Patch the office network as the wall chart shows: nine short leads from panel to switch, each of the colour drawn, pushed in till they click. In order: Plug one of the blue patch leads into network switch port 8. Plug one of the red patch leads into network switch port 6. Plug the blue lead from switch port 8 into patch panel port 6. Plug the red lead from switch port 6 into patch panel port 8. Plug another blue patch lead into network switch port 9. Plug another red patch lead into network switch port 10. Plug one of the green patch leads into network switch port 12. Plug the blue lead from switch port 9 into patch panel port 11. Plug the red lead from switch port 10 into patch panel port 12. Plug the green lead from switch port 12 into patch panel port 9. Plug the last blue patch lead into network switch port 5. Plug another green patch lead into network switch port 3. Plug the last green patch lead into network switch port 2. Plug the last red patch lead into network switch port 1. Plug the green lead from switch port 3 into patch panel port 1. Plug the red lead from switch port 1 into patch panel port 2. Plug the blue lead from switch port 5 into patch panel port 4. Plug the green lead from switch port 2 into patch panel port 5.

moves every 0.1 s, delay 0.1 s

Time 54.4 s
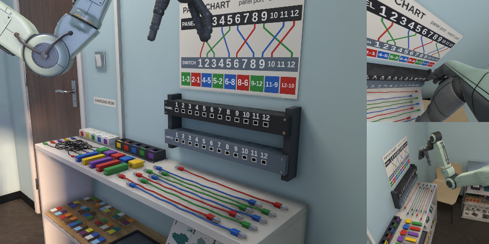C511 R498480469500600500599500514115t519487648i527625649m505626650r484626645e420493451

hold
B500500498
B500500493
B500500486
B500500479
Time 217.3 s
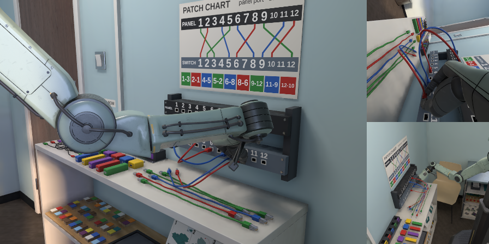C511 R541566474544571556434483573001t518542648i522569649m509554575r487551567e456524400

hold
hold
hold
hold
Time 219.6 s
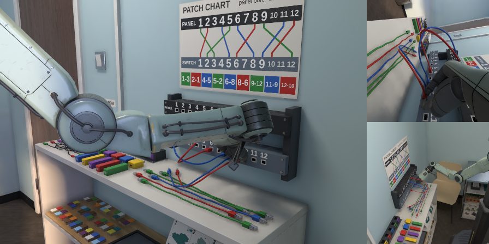C511 R541566474544571556434483573002t518541648i522568649m509554575r487551567e456524400

hold
hold
hold
hold
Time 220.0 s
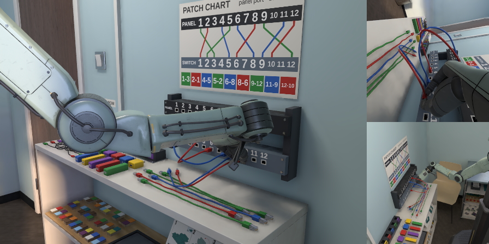C511 R541566474544570556434483573002t518541648i522568649m509554575r487551567e456524400

hold
hold
hold
hold
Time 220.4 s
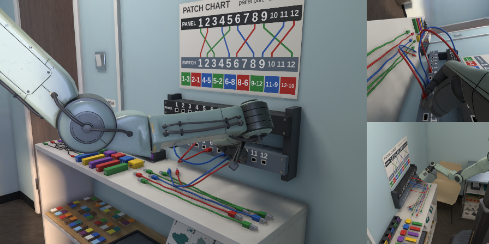C511 R541566474544570556434483573001t519541648i522569649m509554575r487551567e456524400

hold
hold
hold
hold
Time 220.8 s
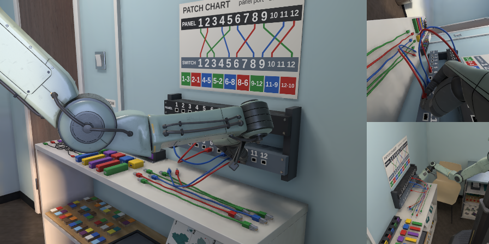C511 R541566474544570556434483573002t519541648i522569649m509554575r487551567e456524400

hold
hold
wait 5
Rt500513496
hold
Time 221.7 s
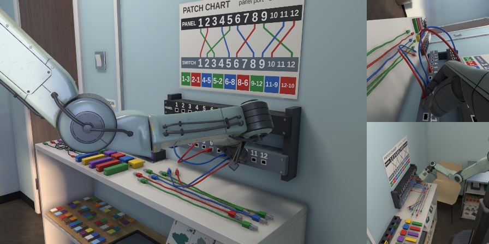C511 R541566474544570556434483573001t519541648i522569649m509554575r487551567e456524400

hold
hold
hold
hold
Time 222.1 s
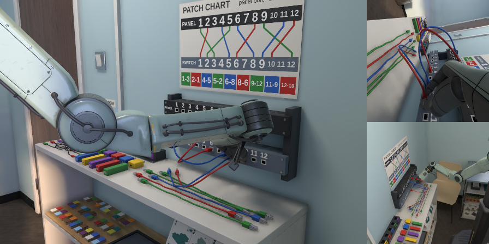C511 R541566474544570556434483573001t519541648i522569649m509554575r487551567e456524400

hold
hold
R499500498
R496500496
R494500494
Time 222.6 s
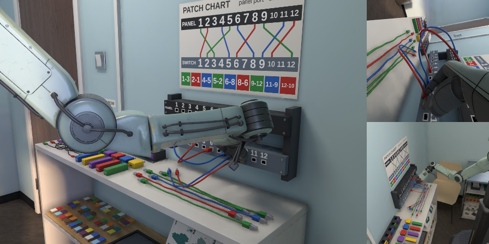C511 R541566474544570556434483573001t518541648i522569650m509554575r487551567e455525399

R494500494
R496500496
R499500499
hold
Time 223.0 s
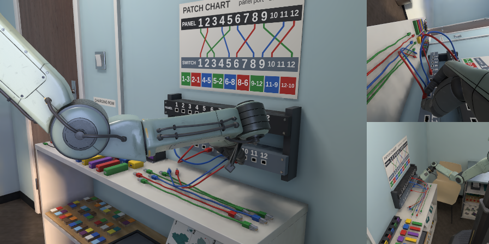C511 R539566472544570556434483573001t518542648i522569650m509554575r487551567e453527398

hold
hold
hold
hold
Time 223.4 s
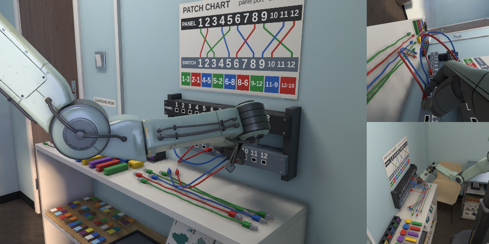C511 R539566472544570556434483573001t517542648i522569650m509554575r487551567e453527398

hold
R501500500501501499500
R501500501502502497500
R501501501502503496500
R501501501502503496500
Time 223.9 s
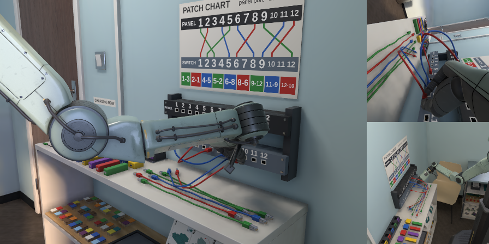C511 R539566472547568556435484574001t517542648i522569650m509554575r487551567e451528398

hold
hold
hold
hold
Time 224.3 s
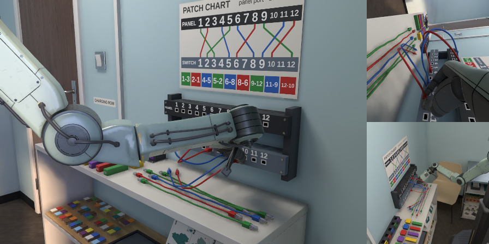C511 R540566473550566556436485576001t517542648i522569650m509554575r487551567e450529398

hold
hold
hold
hold
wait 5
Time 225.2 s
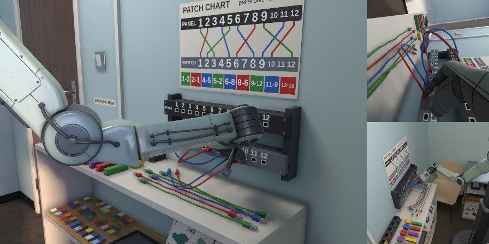C511 R540566473550566556436485576001t517542648i522569650m509554575r487551567e450529398

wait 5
Rt503512496
hold
hold
hold
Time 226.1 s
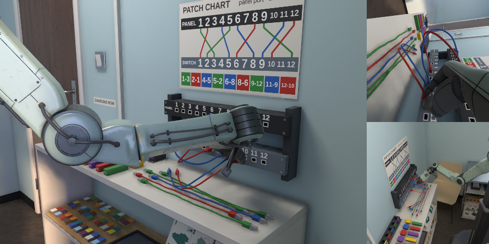C511 R540566473550566556436485576001t518542648i522569650m509554575r487551567e450529398

hold
hold
hold
hold
hold
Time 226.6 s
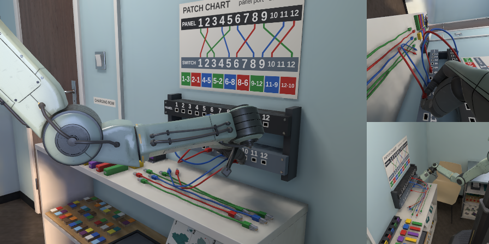C511 R540566473550566556436485576001t518542648i522569650m509554575r487551567e450529398

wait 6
R500499501501499499500
R501499502501498498500
R502500503501499498500
R502500503
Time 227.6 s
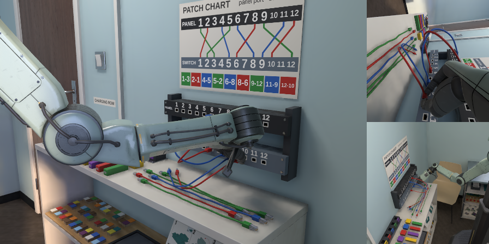C511 R540566473551564557435485574001t518542648i522569650m509554575r487551567e451529398

R502500503
R503499503
R503499503
R503499503
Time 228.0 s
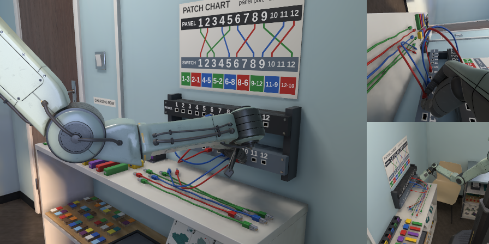C511 R541566474551564557435485574001t519542648i522569650m509554575r487551567e452528399

hold
hold
hold
hold
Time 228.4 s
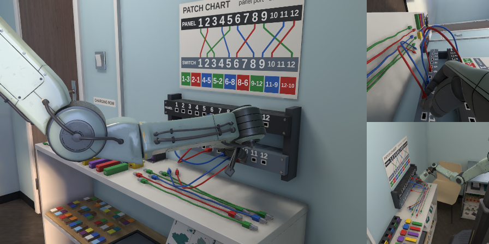C511 R541566475551564557435485574001t520541648i522569650m509554575r487551567e452527399

Rt499512496
hold
hold
hold
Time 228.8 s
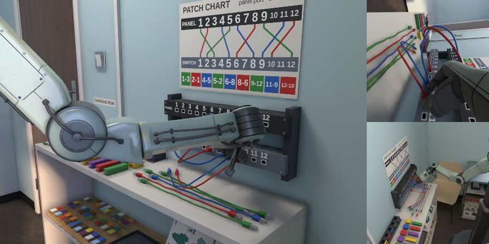C511 R541566475551564557435485574001t519541648i522569649m509554575r487551567e452527399

hold
hold
hold
hold
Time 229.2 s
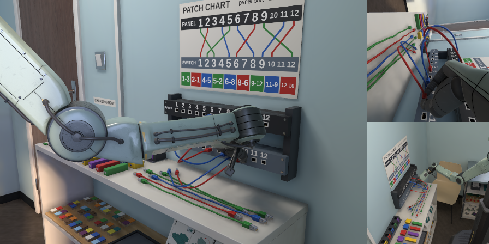C511 R541566475551564557435485574001t519541648i522569649m509554575r487551567e452527399

hold
hold
hold
hold
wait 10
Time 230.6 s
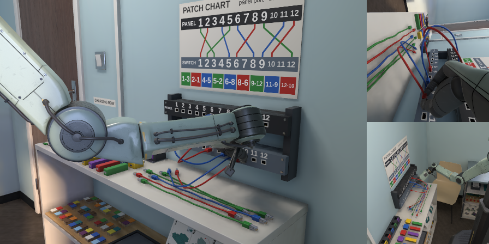C511 R541566475551564557435485574001t519541648i522569649m509554575r487551567e452527399

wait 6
Rt499512497
hold
hold
hold
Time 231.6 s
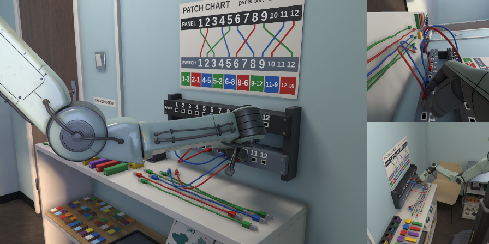C511 R542566475551564557435485574001t517541648i522569649m509554575r487551567e452527399

hold
R500500500
hold
hold
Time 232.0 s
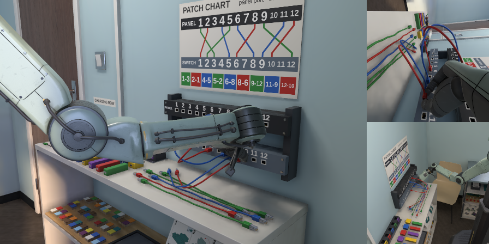C511 R541566475551564557435485574001t516541648i522569649m509554575r487551567e452527399

hold
hold
Rt503512497
hold
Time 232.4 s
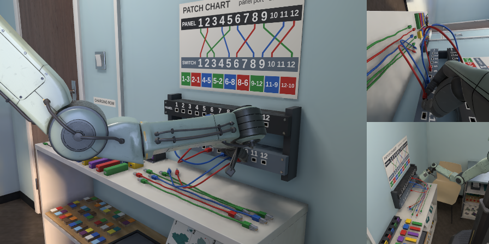C511 R542566475551564557435485574001t516541648i522569649m509554575r487551567e452527399

hold
hold
hold
hold
